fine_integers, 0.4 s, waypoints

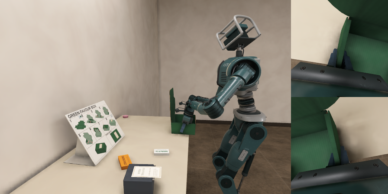R 405 -123 803, 36 0 -93, -2 -100 0, 9. L 412 120 810, 34 -2 -94, -2 -100 1, 17. Base. Camera 345 1390 1266, 25 -96 -16, -97 -25 -4
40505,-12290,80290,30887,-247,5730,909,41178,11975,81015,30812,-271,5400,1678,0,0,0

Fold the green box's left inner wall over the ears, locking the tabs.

40521,-12309,79596,30906,-272,5858,147,41291,12158,80956,30941,-374,5387,646,13,-28,-2
